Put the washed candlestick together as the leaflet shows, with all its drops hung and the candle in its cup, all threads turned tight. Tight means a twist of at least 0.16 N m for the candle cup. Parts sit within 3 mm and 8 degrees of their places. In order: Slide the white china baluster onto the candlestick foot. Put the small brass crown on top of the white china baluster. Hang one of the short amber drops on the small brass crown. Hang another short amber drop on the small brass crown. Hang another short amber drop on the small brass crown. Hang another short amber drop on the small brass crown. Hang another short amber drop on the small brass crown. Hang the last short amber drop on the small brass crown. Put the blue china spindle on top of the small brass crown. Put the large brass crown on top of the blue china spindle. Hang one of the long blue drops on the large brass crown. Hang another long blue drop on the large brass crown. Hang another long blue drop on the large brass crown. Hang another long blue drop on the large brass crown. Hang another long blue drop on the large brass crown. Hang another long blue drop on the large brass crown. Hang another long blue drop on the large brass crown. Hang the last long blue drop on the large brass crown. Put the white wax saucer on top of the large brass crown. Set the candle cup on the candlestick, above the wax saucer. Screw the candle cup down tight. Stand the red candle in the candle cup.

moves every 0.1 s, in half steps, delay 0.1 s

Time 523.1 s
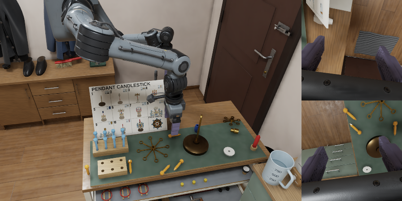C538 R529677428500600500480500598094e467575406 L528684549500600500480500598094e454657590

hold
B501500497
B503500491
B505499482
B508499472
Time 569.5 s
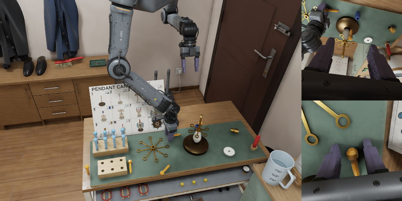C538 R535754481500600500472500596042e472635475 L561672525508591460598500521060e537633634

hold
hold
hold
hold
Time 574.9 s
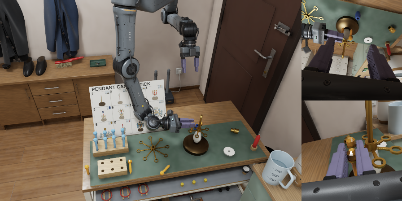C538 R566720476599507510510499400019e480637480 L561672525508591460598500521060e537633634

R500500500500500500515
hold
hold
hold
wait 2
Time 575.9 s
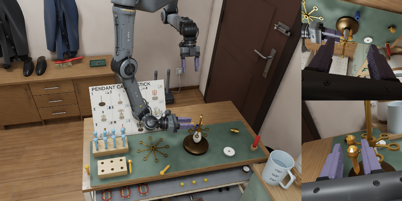C538 R561719475599508510510499400034e478637479 L561672525508591460598500521060e537633634

R439500481518502513500
R448506473535506527500
R458510466547510538500
R465512466553514543500
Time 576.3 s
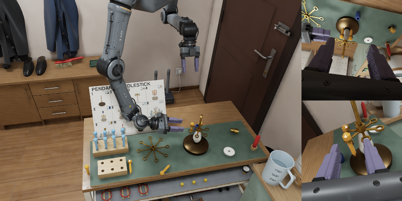C538 R549720471598520509505519402042e465632468 L561672525508591460598500521060e536633634

R471512465553518543500
R477512465552522544500
R478514463550526543500
R479512462547530543500
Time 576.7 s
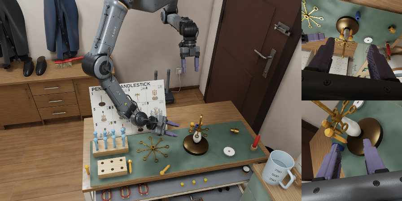C538 R543723463588548508478554419042e456620451 L561672525508591460598500521060e536633634

R479512462545534544500
R480512460541538541500
R480512460539542542500
R480512460536544542500
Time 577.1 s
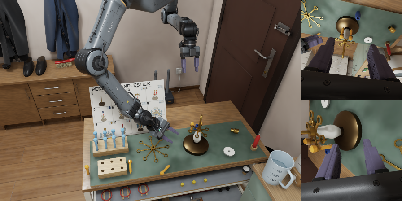C538 R538726454570571506440564451042e453611442 L561672525508591460598500521060e536633634

R481510456534548541500
R480510457531550541500
R478512456526552542500
R479512452521554541500
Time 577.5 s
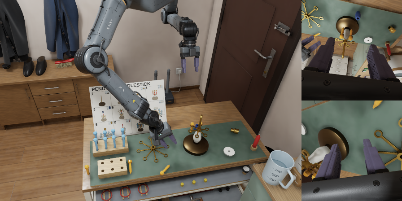C538 R533728445547588505412547494042e454606437 L561672525508591460598500521060e537633634

R477510450518556539500
R475510446514558541500
R472510441510558540500
R469510431507558538500
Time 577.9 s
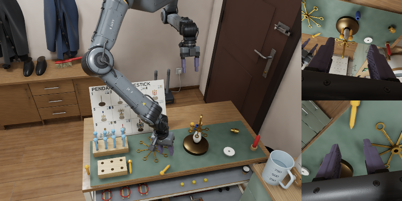C538 R528730433520598502409517538042e460608436 L561672525508591460598500521060e537633634

R470510434503546530500
R474508445500528520500
R482506464500514510500
R492502484
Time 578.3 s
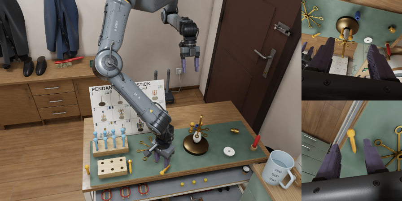C538 R521732420501600500423500564042e468611436 L561672525509591460598500521060e537633634

hold
hold
hold
R502518501499500502500
R503538502
